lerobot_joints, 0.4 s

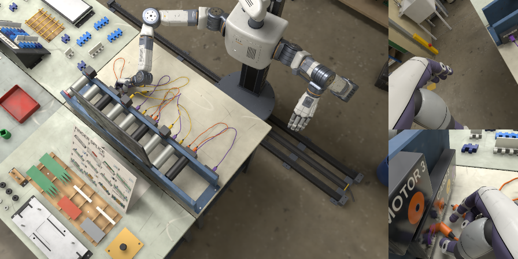R joints 101 60 -121 90 -136 79 -21, 630 -523 22, 59 -14 -80, -24 -97 0, 17, tips 16 25 124, 15 69 125, 6 43 74, -10 40 66, -22 40 59. L joints 129 66 -72 91 91 -110 26, 450 399 417, 0 0 -100, -100 0 0, 96, tips 15 12 123, 21 -106 124, 4 -106 125, -13 -107 122, -28 -104 102. Torso joints 574. Base. Camera 1215 407 1880, -31 -22 -93, -52 85 -3
{"right_j1.pos": 101.2, "right_j2.pos": 59.8, "right_j3.pos": -120.7, "right_j4.pos": 89.7, "right_j5.pos": -135.6, "right_j6.pos": 78.7, "right_j7.pos": -20.6, "right_grip.pos": 17, "right_thumb_x.pos": 15.5, "right_thumb_y.pos": 24.6, "right_thumb_z.pos": 124.3, "right_index_x.pos": 15.3, "right_index_y.pos": 68.9, "right_index_z.pos": 125.4, "right_middle_x.pos": 5.8, "right_middle_y.pos": 43.3, "right_middle_z.pos": 74.1, "right_ring_x.pos": -9.6, "right_ring_y.pos": 39.9, "right_ring_z.pos": 66.2, "right_little_x.pos": -21.6, "right_little_y.pos": 39.5, "right_little_z.pos": 59.2, "left_j1.pos": 128.6, "left_j2.pos": 65.8, "left_j3.pos": -71.6, "left_j4.pos": 91.4, "left_j5.pos": 91.2, "left_j6.pos": -109.9, "left_j7.pos": 26.0, "left_grip.pos": 100, "left_thumb_x.pos": 15.1, "left_thumb_y.pos": 12.0, "left_thumb_z.pos": 123.1, "left_index_x.pos": 21.1, "left_index_y.pos": -105.7, "left_index_z.pos": 124.2, "left_middle_x.pos": 4.0, "left_middle_y.pos": -106.2, "left_middle_z.pos": 125.3, "left_ring_x.pos": -12.5, "left_ring_y.pos": -106.9, "left_ring_z.pos": 121.5, "left_little_x.pos": -28.1, "left_little_y.pos": -104.4, "left_little_z.pos": 102.2, "t1.pos": 573.9, "forward.pos": 0.0, "left.pos": 0.0, "turn_left.pos": 0.0}

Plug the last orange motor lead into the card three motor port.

{"right_j1.pos": 100.1, "right_j2.pos": 59.5, "right_j3.pos": -120.9, "right_j4.pos": 88.9, "right_j5.pos": -136.4, "right_j6.pos": 77.1, "right_j7.pos": -20.3, "right_grip.pos": 16, "right_thumb_x.pos": 14.7, "right_thumb_y.pos": 25.9, "right_thumb_z.pos": 124.2, "right_index_x.pos": 15.2, "right_index_y.pos": 68.5, "right_index_z.pos": 125.3, "right_middle_x.pos": 5.7, "right_middle_y.pos": 43.4, "right_middle_z.pos": 74.3, "right_ring_x.pos": -9.6, "right_ring_y.pos": 39.9, "right_ring_z.pos": 65.5, "right_little_x.pos": -21.4, "right_little_y.pos": 38.6, "right_little_z.pos": 60.2, "left_j1.pos": 128.6, "left_j2.pos": 65.7, "left_j3.pos": -71.7, "left_j4.pos": 91.3, "left_j5.pos": 91.2, "left_j6.pos": -109.8, "left_j7.pos": 26.0, "left_grip.pos": 100, "left_thumb_x.pos": 15.1, "left_thumb_y.pos": 12.0, "left_thumb_z.pos": 123.1, "left_index_x.pos": 21.1, "left_index_y.pos": -105.7, "left_index_z.pos": 124.2, "left_middle_x.pos": 4.0, "left_middle_y.pos": -106.2, "left_middle_z.pos": 125.3, "left_ring_x.pos": -12.5, "left_ring_y.pos": -106.9, "left_ring_z.pos": 121.5, "left_little_x.pos": -28.1, "left_little_y.pos": -104.4, "left_little_z.pos": 102.2, "t1.pos": 573.8, "forward.pos": 0.0, "left.pos": 0.0, "turn_left.pos": 0.0}
